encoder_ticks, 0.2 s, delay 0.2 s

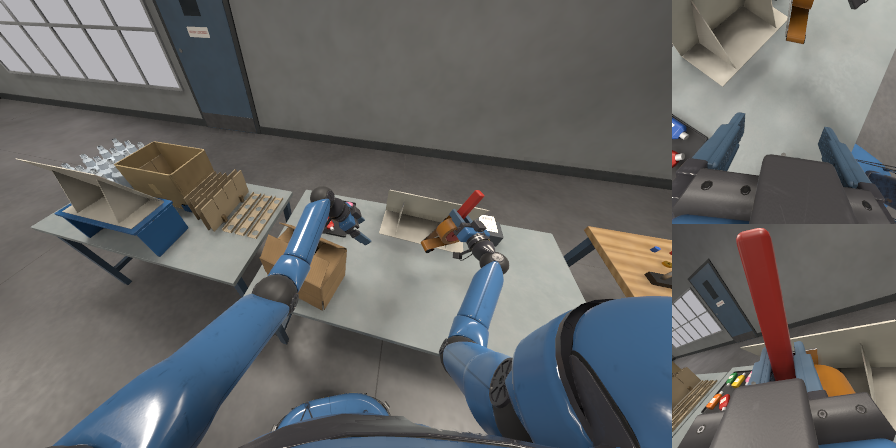R joints 46 18 79 81 -45 -63, 630 -559 319, 100 -3 -2, -3 -96 -27, 26. L joints -26 49 52 36 -83 -64, 630 -198 291, -2 -64 -77, -100 3 0, 94. Torso joints 745. Base. Head -9 47. Camera 110 -13 911, 67 -11 -73, -16 -99 0
2571,2258,2950,2970,1535,1334,26,1751,2603,2644,2457,1099,1319,94,745,0,0,2048,1944,2584

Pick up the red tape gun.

2568,2254,2955,2973,1539,1324,0,1755,2598,2653,2459,1095,1319,94,745,2,10,2042,1944,2584
